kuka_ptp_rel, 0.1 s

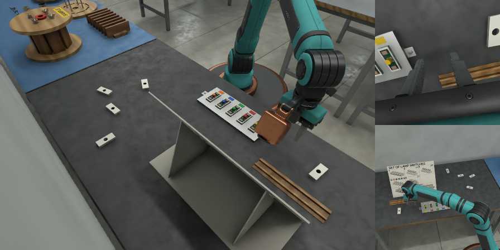R joints -57 18 86 0 77 52, 478 648 84, 0 0 -100, -9 100 0, 42. Base. Camera 987 883 636, -35 -57 -74, -84 54 -1

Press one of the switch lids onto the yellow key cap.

PTP_REL {A1 -1.00, A2 1.87, A3 -2.55, A4 -0.06, A5 0.82, A6 1.30}
